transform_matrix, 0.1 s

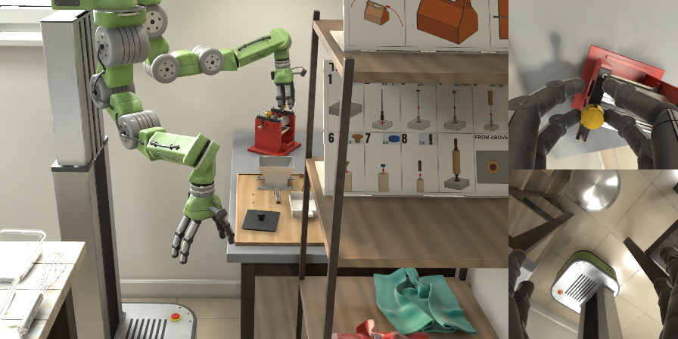R 315 -492 87, 0 0 -100, -76 -65 0, 126, tips 18 -74 147, 18 74 147, -18 74 147, -18 -74 147. L 569 447 171, 13 -3 -99, -25 -97 -1, 16, tips 18 16 147, 18 -16 147, -18 -19 148, -18 18 148. Base. Camera 429 -1801 869, 1 92 -40, 100 0 2
right matrix: 0.649 -0.761 0.003 0.315 -0.761 -0.649 -0.004 -0.492 0.006 0.000 -1.000 0.087; gripper: 0.126; thumb: 0.018 -0.074 0.147; index: 0.018 0.074 0.147; middle: -0.018 0.074 0.147; ring: -0.018 -0.074 0.147
left matrix: 0.960 -0.247 0.134 0.569 -0.245 -0.969 -0.027 0.447 0.137 -0.007 -0.991 0.171; gripper: 0.016; thumb: 0.018 0.016 0.147; index: 0.018 -0.016 0.147; middle: -0.018 -0.019 0.148; ring: -0.018 0.018 0.148
base: 0.000 0.000 0.000

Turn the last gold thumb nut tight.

right matrix: 0.649 -0.761 0.003 0.315 -0.761 -0.649 -0.002 -0.492 0.004 -0.001 -1.000 0.087
left matrix: 0.714 -0.692 0.107 0.566 -0.685 -0.722 -0.097 0.439 0.144 -0.004 -0.990 0.171; gripper: 0.015; index: 0.018 -0.015 0.146; middle: -0.018 -0.011 0.146; ring: -0.018 0.013 0.146
